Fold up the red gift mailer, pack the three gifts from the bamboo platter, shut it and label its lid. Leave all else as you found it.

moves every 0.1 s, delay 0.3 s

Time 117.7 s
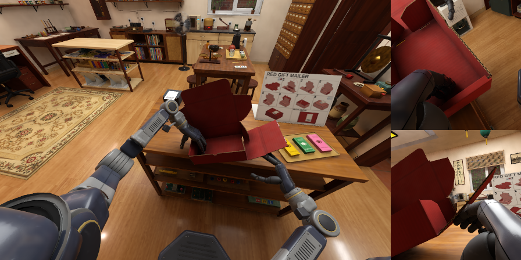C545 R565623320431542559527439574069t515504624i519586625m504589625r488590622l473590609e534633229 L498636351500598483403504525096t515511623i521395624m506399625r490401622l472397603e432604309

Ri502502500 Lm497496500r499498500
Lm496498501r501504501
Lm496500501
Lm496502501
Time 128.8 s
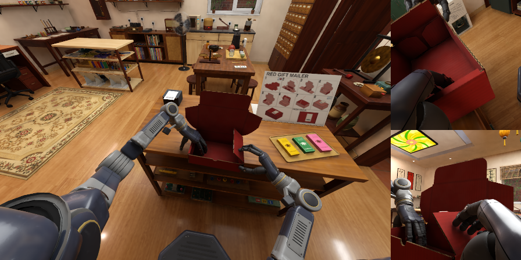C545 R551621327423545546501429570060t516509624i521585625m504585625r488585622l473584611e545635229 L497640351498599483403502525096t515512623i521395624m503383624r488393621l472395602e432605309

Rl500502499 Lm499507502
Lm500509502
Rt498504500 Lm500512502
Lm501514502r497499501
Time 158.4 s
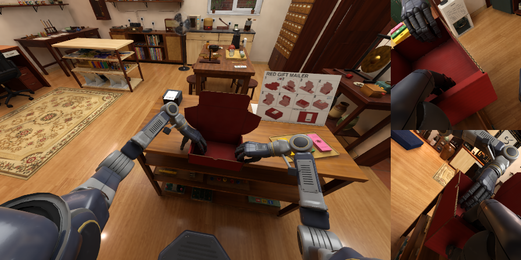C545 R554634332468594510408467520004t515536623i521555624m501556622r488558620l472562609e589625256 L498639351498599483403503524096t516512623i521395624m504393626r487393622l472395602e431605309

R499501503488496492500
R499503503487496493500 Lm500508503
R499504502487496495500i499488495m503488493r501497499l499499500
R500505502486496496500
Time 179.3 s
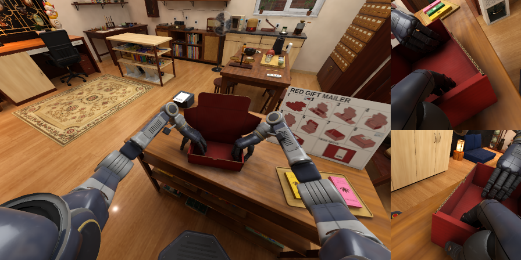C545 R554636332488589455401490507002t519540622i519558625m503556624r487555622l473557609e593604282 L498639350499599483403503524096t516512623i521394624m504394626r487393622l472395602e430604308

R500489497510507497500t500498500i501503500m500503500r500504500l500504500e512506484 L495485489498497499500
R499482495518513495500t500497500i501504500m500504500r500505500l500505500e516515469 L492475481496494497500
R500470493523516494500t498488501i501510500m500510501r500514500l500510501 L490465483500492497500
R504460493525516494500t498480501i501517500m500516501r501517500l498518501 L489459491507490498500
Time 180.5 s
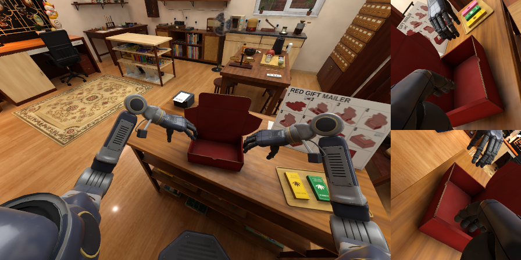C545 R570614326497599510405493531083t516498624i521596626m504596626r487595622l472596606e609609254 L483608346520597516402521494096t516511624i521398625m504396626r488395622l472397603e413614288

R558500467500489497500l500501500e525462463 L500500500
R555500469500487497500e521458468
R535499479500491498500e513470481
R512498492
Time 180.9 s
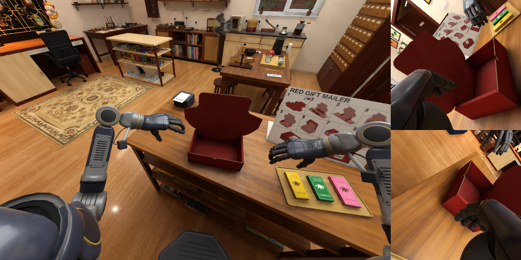C545 R595613313500599514402497519085t515497624i521597626m504596626r488597621l472597606e621595235 L475605347534590526408538489096t516511623i521398625m504396626r487395622l472397603e414619281

hold
L499500500
hold
hold
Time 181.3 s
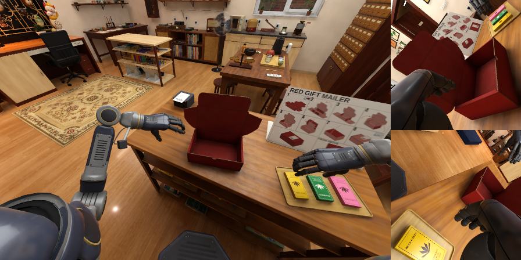C545 R608613306500599514400499508085t516497624i521597626m504596626r488597621l472597606e624588230 L475605347534591525408537489096t516511623i521398625m504396626r487395622l472397603e414619281

R499523499500500499500t499507501i500496500m500496500r500495500l500495502
R499545499e491521495
R500549500t500506500i500496499m500496499r500495500l500495502e490521495
R500542499500501499500t500503500i500496500m500496500r500495500l500494501e491517497
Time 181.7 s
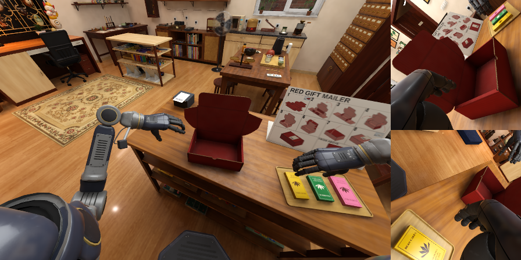C545 R608614306501599514400500509084t515497624i521597626m504596626r488597621l472596606e623590229 L475605347534591525408537489096t516511623i521398625m504396626r487395622l472397603e414619281

R499531499t500503500i500495500m500495500r500495500l500496500
R499519499500500500500t500504500i500494500m500495500r500495500l500496500
R500509499i500495500m500495500r500495500l500496500
Rt500503500i500495500m500495500r500495500l500495500
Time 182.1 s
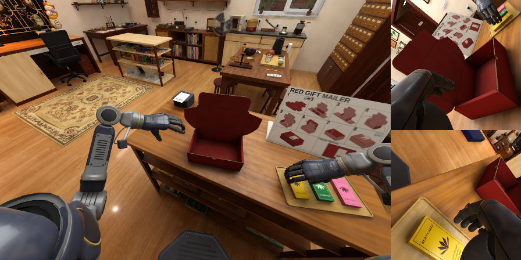C545 R608635306502599513400501509071t515504625i521591625m504591625r488590621l473587610e619598227 L475605347534591525408537489096t516511623i521398625m504396626r487395622l472397603e414619281

Rt500504500i500495500m500495500r500495500l500496500
Ri500495500m500495500r500495500l500496500
Rt500504500i500495500m500495500r500495500l500496500
Rt500504500i500495500m500495500r500495500l500496500
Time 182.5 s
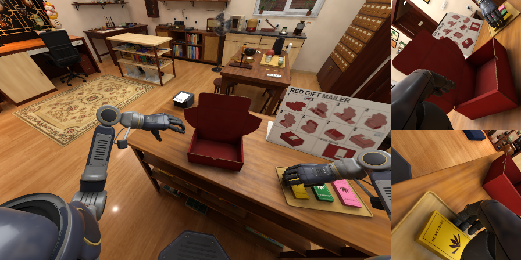C545 R608638306501599514400500509061t515508625i521585625m504584625r488584621l473581609e619599227 L475605347534591525408537489096t516511623i521398625m504396626r487395622l472397603e414619281

Rt500504500i500495500m500495500r500495500l500496500
Rt500504500i500495500m500495500r500495500l500496500
Rt500499500i500495500m500500499r500501500l500496500
Rt500502500i501500500m500499500r499500500l500499500
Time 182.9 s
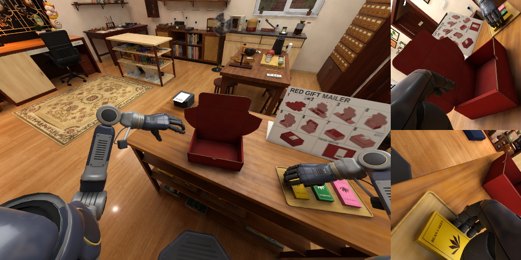C545 R608638306502599514400500509051t515513625i521579625m504578626r488578621l473576609e619599227 L475605347534591525408537489096t516511623i521398625m504396626r487395622l472397603e414619281

Rt500510499i500497500m500497500r500499500
Rt501520497i500493499m500494499
R499500499t501524496i500489498m500493498r501497500
Rt501522496
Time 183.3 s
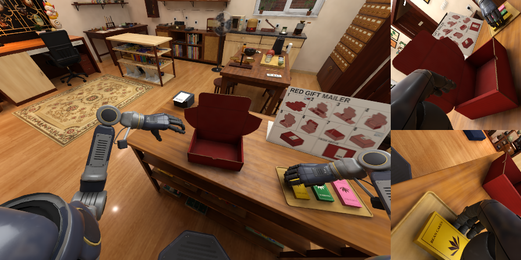C545 R608638306502599514400500509049t515513625i521577625m504577626r487576622l473573609e619599227 L475605347534591525408537489096t516511623i521398625m504396626r487395622l472397603e414619281

Rt501523496i500487498m500491498r500496499l500498500
hold
Rt500523496
R500497499
R500484499
R497469500
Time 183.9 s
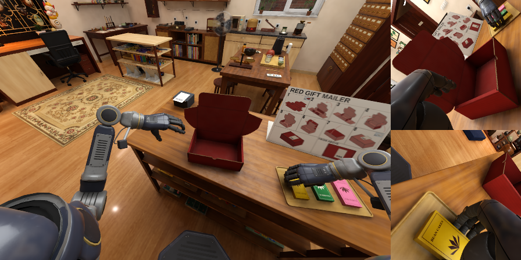C545 R608638306502599514400500509047t516514625i521576625m504576625r487575621l472571609e619599227 L475605347534591525408537489096t516511623i521398625m504396626r487395622l472397603e414619281

R485460503500502500500e508485504
R472457505500504500500e508485506
R458461508500506500500e506490510
R449470513500506500500e504494517
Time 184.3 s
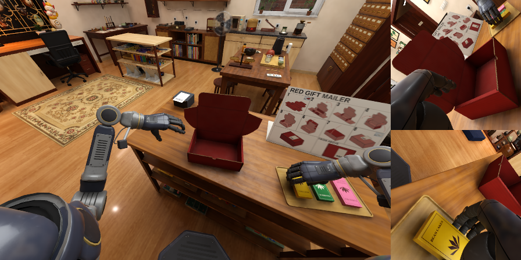C545 R607629306502599513400501510047t516514625i521576625m504576625r487575621l472571609e621595228 L475605347534591525408537489096t516511623i521398625m504396626r487395622l472397603e414619281

R452483524500505500500e502495529
R460494536500504500500e500496539
R467499547501503500500e498493548
R471500553501502501500e494490553
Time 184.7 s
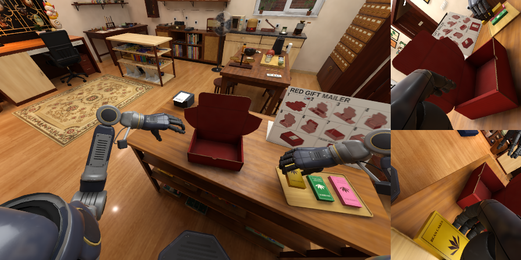C545 R588615312503599513402501517046t516514625i521576625m504576625r487575621l472571609e623591236 L475605347534591525408537489096t516511623i521398625m504396626r487395622l472397603e414619281

R466500549e490490551
R458499539501501500500e486492546
R449500527e484495540
R441500519e482495538
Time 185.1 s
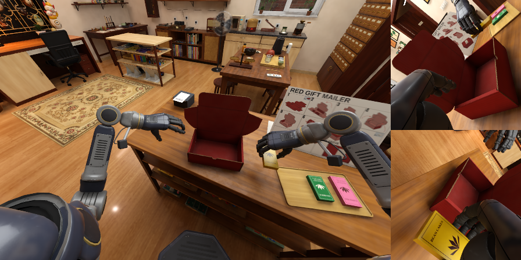C545 R576614329504599513402501521046t516514625i521576625m504576625r487575621l472571609e622588252 L475605347534591525408537489096t516511623i521398625m504396626r487395622l472397603e414619281

R438501516e478496538
R438500515e474495539
R439501515e472494537
R443502513t499524495m501492498e470495534
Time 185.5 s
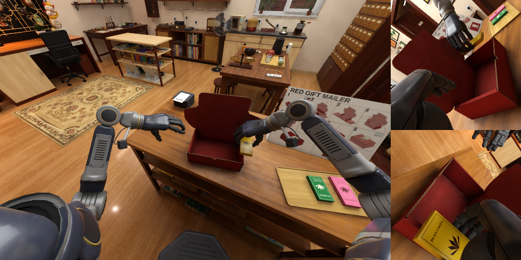C545 R551614344504599513402501522046t516514625i521576625m504576625r487575621l472571609e613584275 L475605347534591525408537489096t516511623i521398625m504396626r487395622l472397603e414619281

R456505509e474498525
R471512506e482503514
R484527503e488513504
R492541501e492521497
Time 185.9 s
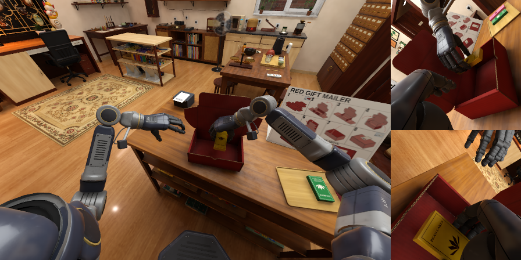C545 R525615350504599513402501522046t516514625i521576625m504576625r487575621l472571609e601582289 L475605347534591525408537489096t516511623i521398625m504396626r487395622l472397603e414619281

R498543500e495522494
R500537499e496519493
R501526499e497513495
R501515499
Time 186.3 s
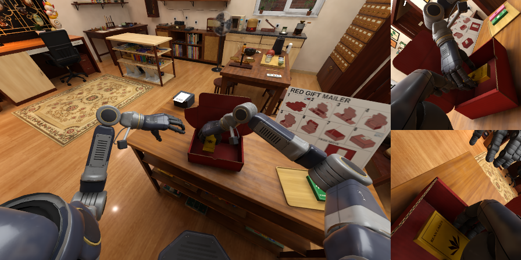C545 R518629352504599513402501522046t515514624i521576625m504576625r487576621l472571609e597589289 L475605347534591525408537489096t516511623i521398625m504396626r487395622l472397603e414619281

R501507499
hold
hold
L500500500
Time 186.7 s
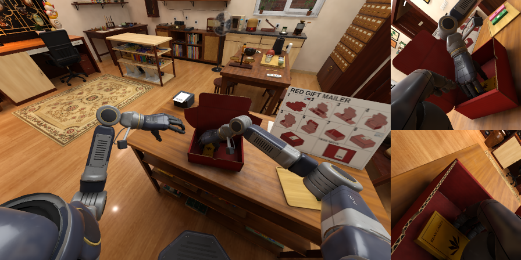C545 R518639352503599513402500522046t515514624i521576625m504576625r487576621l472571609e597593288 L475605347534591525408537489096t516511623i521398625m504396626r487395622l472397603e414619281

Rt500518497i500491498m500494498r500498500
R501503499t500506500i500497500m500498500r500499500
R501504499t500499500i500501500m500501500r500501500l500501500
R501503499t500498500i500503500m500502500r500502500l500503500
R501500499t500498500i500504500m500504500r500504500l500504500
R501492499t500497500i500506501m500505500r500505500l500505500
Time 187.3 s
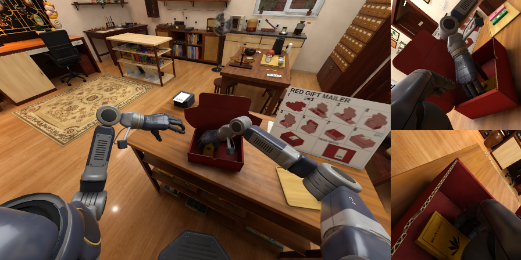C545 R518639352503599514402500522049t515512625i521576625m504576626r487576621l472571609e597594288 L475605347534591525408537489096t516511623i521398625m504396626r487395622l472397603e414619281

R500481499t500490500i500515501m500512500r500512500l500517499
R499464498t500486500i500518500m500517500r500517500l500521497
R501453496i500513500r500514500e505476508
R514454493i500505499l500507498e512477501
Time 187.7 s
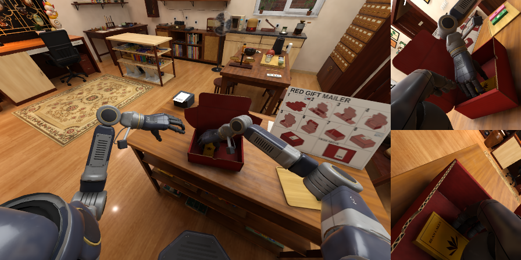C545 R518635352504599513402501522061t515508625i521584626m504583626r487583622l472580610e597592288 L475605347534591525408537489096t516511623i521398625m504396626r487395622l472397603e414619281

R529463490t500499500l500503499e520485490
R545478487e526494479
R557491485e529502469
R562497485e528506464
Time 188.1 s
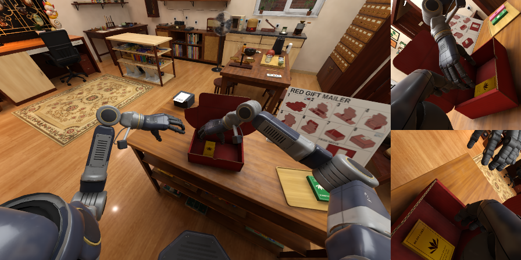C545 R523619350504599514402501522085t515496625i521596625m504596626r487597622l472597606e600585289 L475605347534591525408537489096t516511623i521398625m504396626r487395622l472397603e414619281

R562499485e524507464
R562500485e520505465
R560500484e517504466
R555499478e515504465
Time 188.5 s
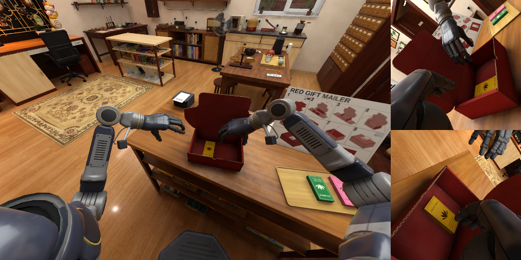C545 R550614344504599514402500522085t515497625i521596625m504597626r487597622l472598606e614585272 L475605347534591525408537489096t516511623i521398625m504396626r487395622l472397603e414619281

R548500470e513505462
R538499457499499500500e511506456
R531499447499498500500
R532500449499498499500
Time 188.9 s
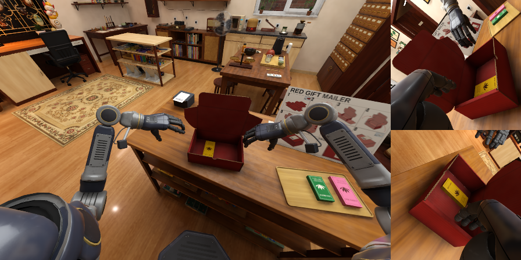C545 R574614334503599514402500522085t515497625i521596625m504597626r487597622l472598606e621587256 L475605347534591525408537489096t516511623i521398625m504396626r487395622l472397603e414619281

R538499458500497499500
R546499472e502497472
R554499482499498500500e504490483
R559499486499497500500e505487492
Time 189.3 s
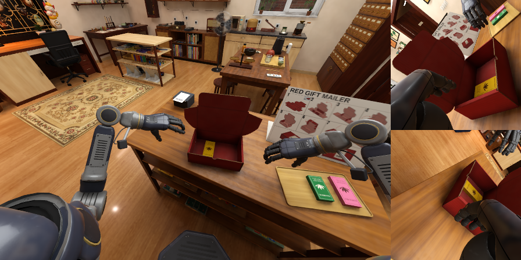C545 R589614314503599514402501519085t515497625i521596625m504597626r487597622l472598606e623592235 L475605347534591525408537489096t516511623i521398625m504396626r487395622l472397603e414619281

R560499486499497500500e507479493
R561498486499498499500e509473496
R557497486500498499500e508473499
R535498491e505482502
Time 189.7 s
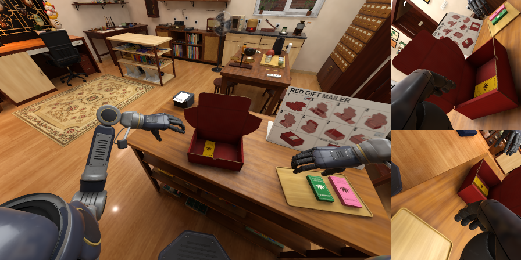C545 R611614307502599514401500515085t515497625i521596625m504597626r487597622l472598606e624588230 L475605347534591525408537489096t516511623i521398625m504396626r487395622l472397603e414619281

hold
R499499500
R498499500
R499503500t500503500i500494501m500496500r500496500l500497501
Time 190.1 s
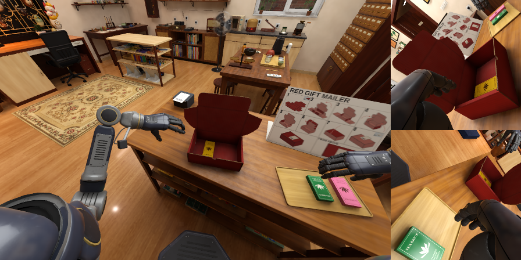C545 R630613303502599514401500513085t515497625i521596625m504597626r487597622l472598606e627578228 L475605347534591525408537489096t516511623i521398625m504396626r487395622l472397603e414619281

R499523500t500504500r500495500
R499543499500501500500i500494500m500495500r500495500e495520499
R500548499t500503500m500495500r500495500l500494502e494520498
R500541499t500503500i500497500m500495500r500495500l500488502
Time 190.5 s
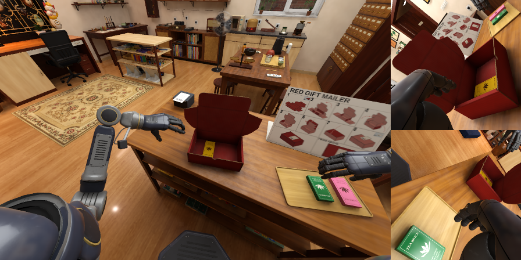C545 R630617303502599514401501513078t515499625i521592626m504594625r487593622l472595607e627581229 L475605347534591525408537489096t516511623i521398625m504396626r487395622l472397603e414619281

R499530499t500503500i500495500m500495500r500495500
R499520499t500503500m500495500r500495500l500493501
R499509500t500503500i500496500m500495500r500495500l500494500
Rt500503500i500495500m500495500r500495500
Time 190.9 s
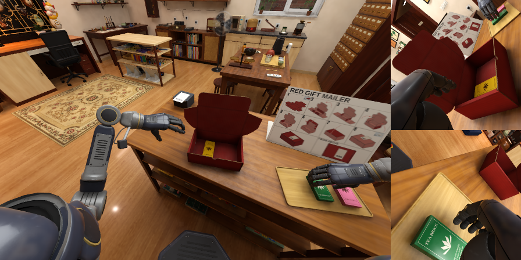C545 R630635303502599514401500514069t515503625i521587626m504588626r487587622l472584609e624588228 L475605347534591525408537489096t516511623i521398625m504396626r487395622l472397603e414619281

R499499499t500503500m500495500r500495500l500496500
Rt500504500i500495500m500495500r500495500l500495500
Ri500495500m500495500r500495500l500495500
Rt500504500i500495500m500495500r500495500l500495500
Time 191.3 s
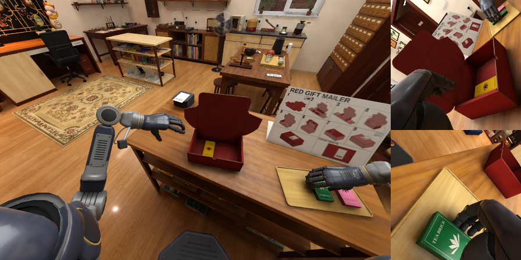C545 R630638303502599514401500514060t515506625i521581626m504581626r487581622l472578609e623590228 L475605347534591525408537489096t516511623i521398625m504396626r487395622l472397603e414619281

Rt500504500i500495500m500494500r500495500l500495500
Rt500499500i500495500m500499500r500495500l500495500
Rt500505499i500498499m500499499r500499500l500502500
Rt500515499i500495499m500498499r500499500
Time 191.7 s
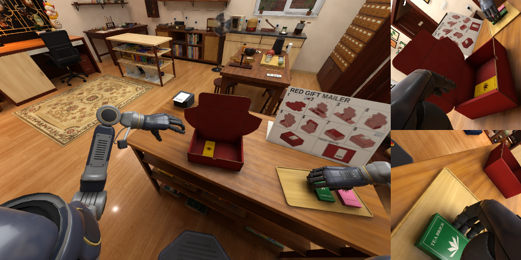C545 R630638303502599514401500514053t515509625i521577626m504577626r487576622l472572609e623590228 L475605347534591525408537489096t516511623i521398625m504396626r487395622l472397603e414619281

Rt501524497i500492498m500495498r500498499
Rt500523497i500490498m500494498
Rt500524496i500487498m500491498l500498500
Rt500523497
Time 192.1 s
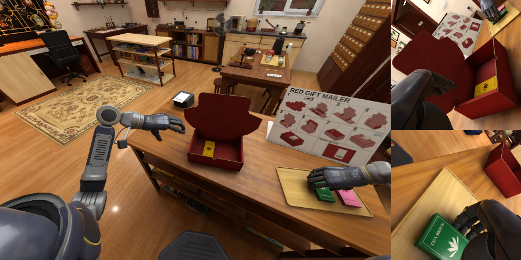C545 R631638303502599514401500514050t516510624i521576625m504576625r487575622l472573609e623590228 L475605347534591525408537489096t516511623i521398625m504396626r487395622l472397603e414619281

Rr501497500
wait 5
R499498499
hold
hold
hold
R499483500
R497468500e506485500
R488465502t499524497
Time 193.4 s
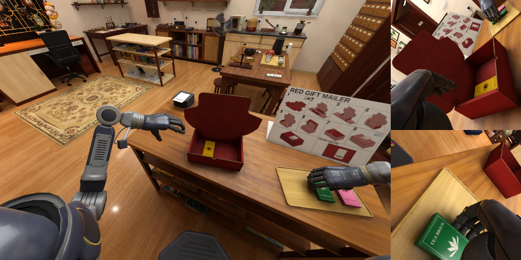C545 R630638303502599514401500514050t516511624i521575625m504575625r488575622l472571609e623590228 L475605347534591525408537489096t516511623i521398625m504396626r487395622l472397603e414619281

R476469504500501500500
R460472508500502500500
R447476511500502500500e500499501
R441480512500502500500e501498504
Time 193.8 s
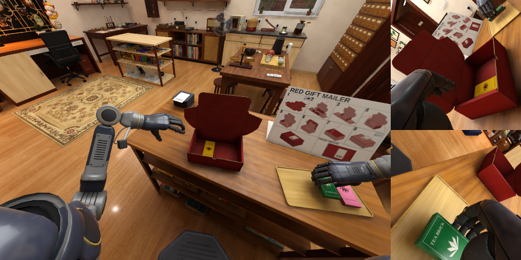C545 R628628303503599514401501514050t516511624i521575625m504575625r488575622l472571609e625585227 L475605347534591525408537489096t516511623i521398625m504396626r487395622l472397603e414619281

R440483512500503500500e501500510
R440488513e500503515
R442493517500502501500e500502522
R452497530500502501500e500499536
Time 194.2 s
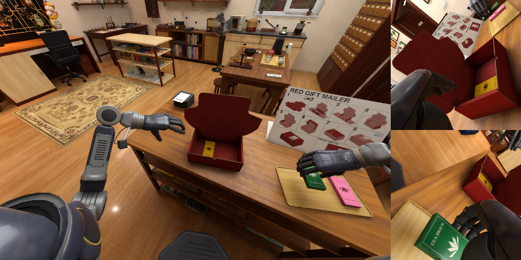C545 R605616309504599513402501518050t515511625i521575625m504575625r488575622l472571609e625585229 L475605347534591525408537489096t516511623i521398625m504396626r487395622l472397603e414619281

R461499543501502501500e498495548
R467500552e495492554
R467500552501501500500e490491556
R459500542e486493550
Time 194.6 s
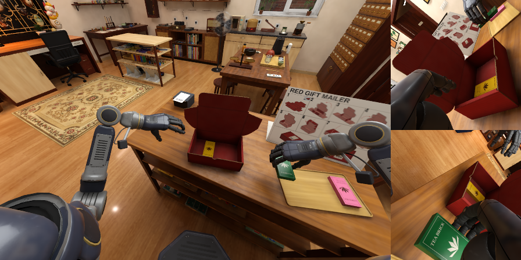C545 R582614320504599513402501521050t515511625i521575625m504575625r488575622l472571609e625584244 L475605347534591525408537489096t516511623i521398625m504396626r487395622l472397603e414619281

R450499529501501500500e484495543
R443500521e482496539
R442501517e480497537
R454506512e482499529
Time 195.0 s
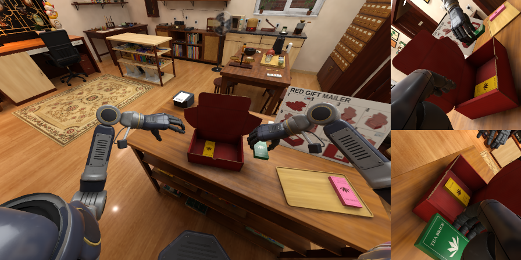C545 R568614338504599513402501522050t515511625i521575625m504575625r488575622l472571609e622581261 L475605347534591525408537489096t516511623i521398625m504396626r487395622l472397603e414619281

R468514508e486505518
R482528504e489514508
R492540501e493520499
R498542500
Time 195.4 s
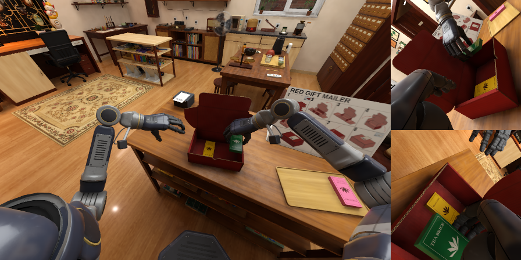C545 R543616346504599513403501522050t515511625i521575625m504575625r488575622l472571609e613580278 L475605347534591525408537489096t516511623i521398625m504396626r487395622l472397603e414619281

R500536499
R501525499
R501515498
R500506499
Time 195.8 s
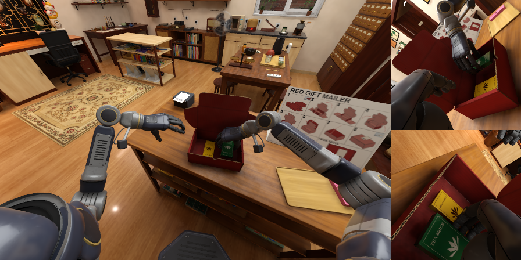C545 R539631347504599513403501522050t515511625i521575625m504575625r488575622l472571609e610587277 L475605347534591525408537489096t516511623i521398625m504396626r487395622l472397603e414619281

R500501499
hold
hold
R500502499t500512499i500494499m500496499r500498500
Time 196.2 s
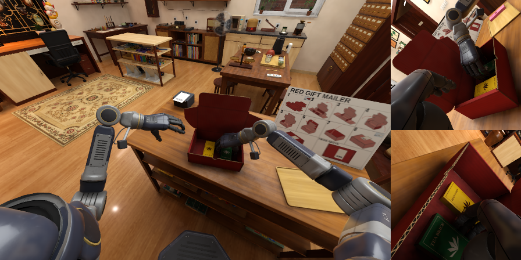C545 R540639347504599513403501522049t515510625i521575625m504575625r488575622l472571609e609591276 L475605347534591525408537489096t516511623i521398625m504396626r487395622l472397603e414619281

R500503499t500501500i500500501m500499500r500499500
R501502499t500499500i500502500m500502500r500502500l500502500
R500499499t500498500i500504500m500503500r500503500l500503500
R497491500t500497500i500505500m500504500r500505500l500505500
R495480501t500494500i500510500m500510500r500511500l500512500e501487508
R495465499t500486499i500517500m500517500r500517500l500522497e503479509
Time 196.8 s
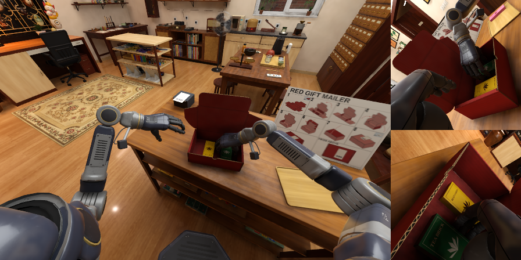C545 R540639347503599514403500522053t515508625i521576625m504576625r488576622l472572609e609592276 L475605347534591525408537489096t516511623i521398625m504396626r487395622l472397603e414619281

R499454497t500491500m500515500r500515500l500519497e504477508
R513455493t500497500e509480499
R528463489e515484488
R545477487e519492476
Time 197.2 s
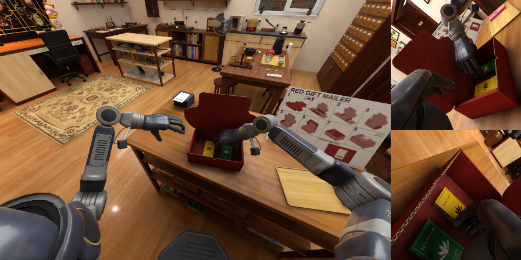C545 R538630347504599513403501522071t515501625i521587626m504587626r487587622l472586609e610587278 L475605347534591525408537489096t516511623i521398625m504396626r487395622l472397603e414619281

R557490485e519500468
R561497484e517504465
R559499481e515503465
R549500468e514505459
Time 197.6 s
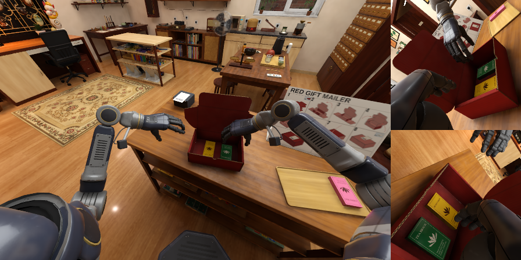C545 R553614343504599514403501522083t515497625i521595625m504596625r487596622l472597606e619580268 L475605347534591525408537489096t516511623i521398625m504396626r487395622l472397603e414619281

R540500454499499499500e512507452
R535499447e508508448
R534499449500499500500e504506448
R541500462
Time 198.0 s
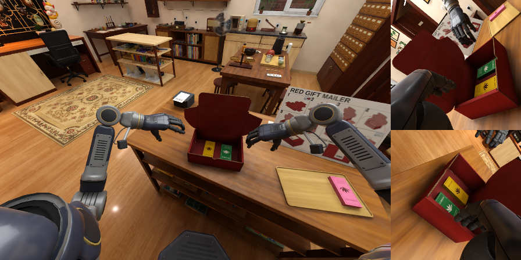C545 R576614331503599514403500522083t515498625i521595625m504596625r487596622l472597606e625583249 L475605347534591525408537489096t516511623i521398625m504396626r487395622l472397603e414619281

R549500477499499500500
R555499485e502492487
R558499487499499499500e503489492
R560499486499499499500e503489496
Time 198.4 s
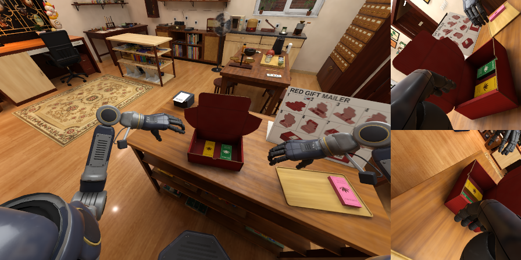C545 R594614313503599515402500521083t515498625i521595625m504596625r487596622l472597606e625585231 L475605347534591525408537489096t516511623i521398625m504396626r487395622l472397603e414619281

R561499485e504487501
R562498485500499499500e504486505
R562498486e505483511
R562498486499499499500e505480518
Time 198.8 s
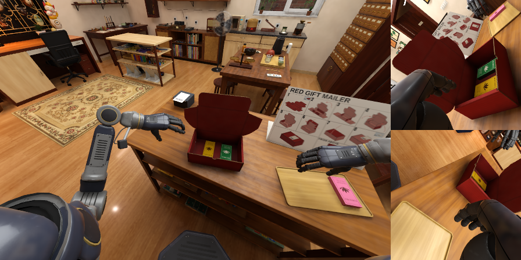C545 R619613307503599514402500520083t515498625i521595625m504596625r487596622l472597606e626581228 L475605347534591525408537489096t516511623i521398625m504396626r487395622l472397603e414619281

R558498487e504479524
R535498492e502486518
Re501493507
hold
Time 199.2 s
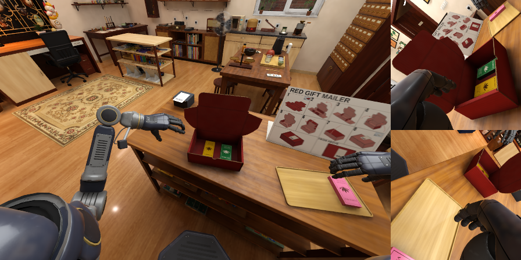C545 R647613301502599514402500518083t515498625i521595625m504596625r487596622l472597606e628573234 L475605347534591525408537489096t516511623i521398625m504396626r487395622l472397603e414619281

R499499500500500499500
hold
hold
R499499499
